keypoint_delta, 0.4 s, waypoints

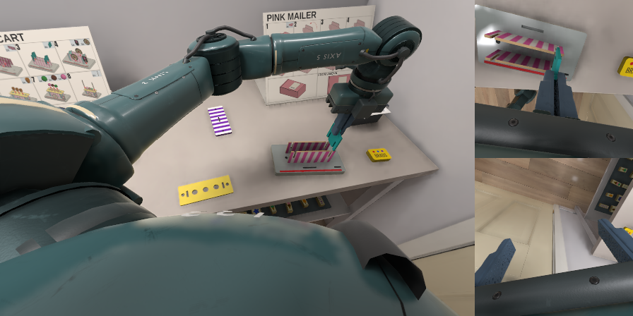R 442 135 14, 0 100 0, -67 0 74, 110. L 260 347 356, -1 100 1, 100 1 3, 3. Base. Head 31 53. Camera 1277, 0 80 61, 100 0 0

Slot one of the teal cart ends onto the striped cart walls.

R500500500500500500500500500 L499522500498501497507501497 E500500
